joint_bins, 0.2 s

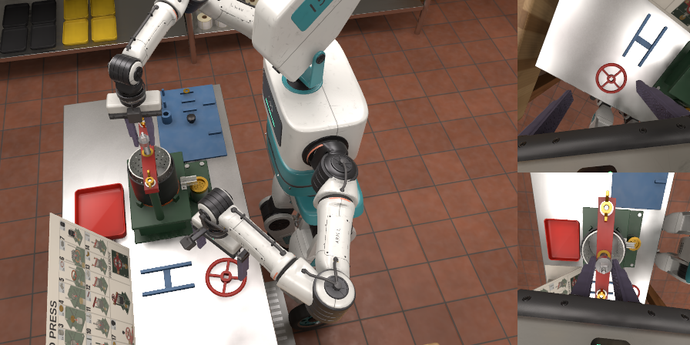R joints 127 10 -115 75 129 -85 152, 487 -37 311, 0 0 -100, -99 11 0, 31. L joints 104 74 -92 128 100 -96 -87, 340 300 205, 0 0 -100, 62 -79 0, 128. Torso joints 388. Base. Camera 388 879 1409, -13 -56 -82, -98 22 1

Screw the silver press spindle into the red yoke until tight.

131 126 123 128 133 131 161 84 128 128 128 128 128 128 128 255 128 128 128 128
